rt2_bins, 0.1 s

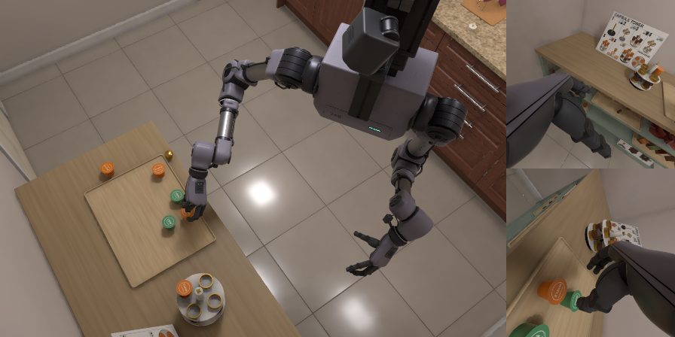R 407 -439 116, 40 -41 -82, 71 71 -1, 57, tips 15 11 124, 24 83 125, 5 83 125, -11 40 66, -27 38 59. L 356 142 208, -2 -72 -69, -95 -20 24, 96, tips 15 12 123, 26 -105 124, 5 -106 125, -16 -106 122, -40 -102 103. Base. Camera 958 24 1614, -46 -19 -87, -41 91 2

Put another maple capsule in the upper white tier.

0 128 128 128 128 128 128 103 128 128 128 128 128 128 128 128 128 128 128 128 128 128 128 128 128 128 128 128 128 0 128 128 128 128 128 128 128 128 128 128 128 128 128 128 128 128 127 126
